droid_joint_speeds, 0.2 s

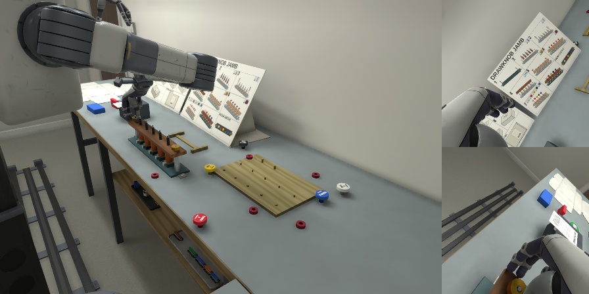R joints 71 5 -94 88 74 -47 -4, 427 182 97, -1 0 -100, 4 100 0, 36, tips 16 21 125, 24 72 126, 6 72 125, -10 40 66, -21 39 59. L joints 95 74 -64 96 105 -85 -14, 511 376 433, 0 0 -100, -77 64 0, 96, tips 15 12 123, 21 -106 124, 4 -106 125, -13 -107 122, -28 -104 102. Torso joints 807. Base. Camera -201 -862 509, 67 61 -42, 68 -74 -1

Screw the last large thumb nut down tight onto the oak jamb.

[0.00, 0.02, 0.03, -0.05, 0.07, -0.01, -0.11, 0.63, 0.000, 0.000, 0.000, 0.000, 0.000, 0.000, 0.000, 0.000, 0.000, 0.000, 0.000, 0.000, 0.000, 0.000, 0.000, 0.01, 0.00, 0.00, 0.02, 0.00, 0.00, 0.02, 0.00, 0.000, 0.000, 0.000, 0.000, 0.000, 0.000, 0.000, 0.000, 0.000, 0.000, 0.000, 0.000, 0.000, 0.000, 0.000, 0.000, 0.000, 0.000, 0.00]
